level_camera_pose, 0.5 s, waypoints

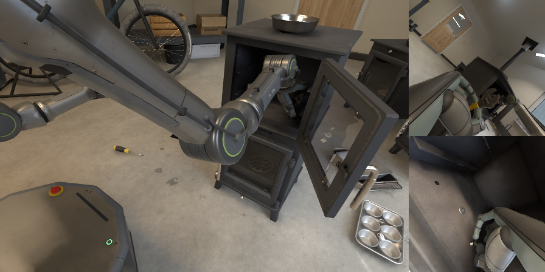R 331 405 696, 40 91 -10, 39 -7 92, 0, tips 11 44 129, 29 64 129, 7 52 82, -12 49 74, -26 49 66. L -149 323 759, 81 0 -59, -58 18 -80, 4, tips 21 -38 129, 22 -67 130, 8 -53 74, -12 -52 66, -26 -50 60. Camera 921, 2 59 81, 100 -3 0
R583601424540591490539493592000t500500500i500500500m500500500r500500500l500500500 L463581440581500441442518420004t500500500i500500500m500500500r500500500l500500500

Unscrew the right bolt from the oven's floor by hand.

R583602424540591490539494592010t511491500i492510501m500500499 L463581440581500441442518420000t503476487i506524482m500501501l501501501
